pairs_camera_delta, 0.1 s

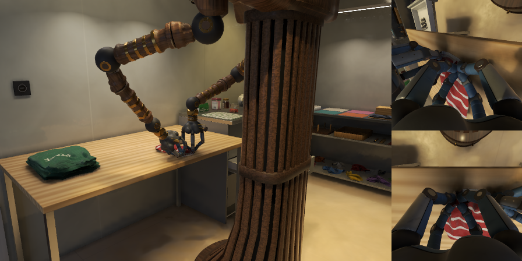R -20 115 1714, 0 98 22, -100 0 -2, 8, tips 0 -15 173, 13 -2 173, 0 12 172, -12 -3 171. L -85 129 1650, 50 56 66, 17 68 -71, 2, tips 0 13 174, 11 1 172, -3 -9 172, -11 2 173. Base. Camera 1319, 0 -98 -22

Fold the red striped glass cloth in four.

R: position x=+0 y=+0 z=+0 rotation rx=+0.0 ry=-0.1 rz=+0.1 grip=-8 thumb thumb_x=+0 thumb_y=+20 thumb_z=-14 index index_x=-30 index_y=+1 index_z=-22 middle middle_x=+0 middle_y=-29 middle_z=-22 ring ring_x=+27 ring_y=+3 ring_z=-20 | L: position x=+0 y=+0 z=+0 rotation rx=-0.1 ry=+0.0 rz=-0.1 grip=-2 thumb thumb_x=+0 thumb_y=-20 thumb_z=-15 index index_x=-28 index_y=-1 index_z=-22 middle middle_x=+3 middle_y=+27 middle_z=-21 ring ring_x=+29 ring_y=-2 ring_z=-22 | base forward=+0 left=+0 turn_left=+0.0
